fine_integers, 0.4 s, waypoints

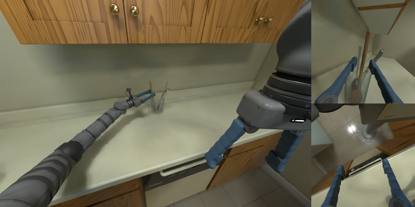R 267 -164 304, 0 0 -100, -7 100 0, 124. L 813 138 198, 69 -71 15, -72 -70 -3, 40. Camera 109 12 536, 85 11 -52, 13 -99 0
26660,-16392,30406,1137,-31389,-37,12400,81311,13780,19800,15912,-7025,18758,4040

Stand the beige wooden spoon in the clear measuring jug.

26658,-16392,30405,1137,-31388,-37,12400,80601,14587,20197,15928,-7018,18728,4041
